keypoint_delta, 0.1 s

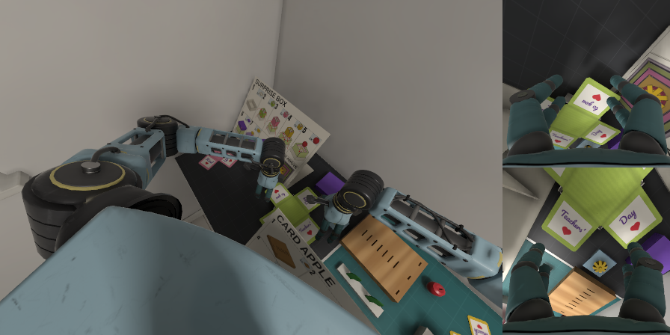R 244 560 158, 0 100 -1, 25 1 97, 112, tips 19 -66 131, 19 66 131, -19 66 131, -19 -66 131. L 60 588 281, 0 100 0, 40 0 92, 66, tips 19 41 131, 19 -41 131, -19 -41 131, -19 41 131. Base. Camera 663, 0 84 54, 100 0 0

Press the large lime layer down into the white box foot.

R462510518458502521540500484 L450500555520499494482499506t500500500i500499500m500499500r500501500 B500500500
